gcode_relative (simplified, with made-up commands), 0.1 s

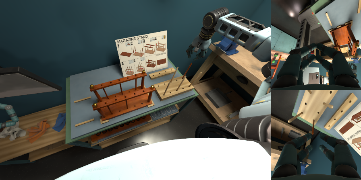R 523 -520 1066, 12 -16 -98, 80 60 0, 18, tips 19 -17 131, 19 17 131, -19 17 131, -19 -17 131. L 346 382 1104, -30 -53 -79, 87 -50 0, 0, tips 19 8 130, 19 -5 130, -19 -7 130, -19 6 130. Base. Head -16 57. Camera 121 -20 1472, 53 -15 -84, -28 -96 0

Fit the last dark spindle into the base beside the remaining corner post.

T1 G91 G1 X1.2 Y-5.4 Z-16.4 A0.0 B0.0 C0.0 S18.1
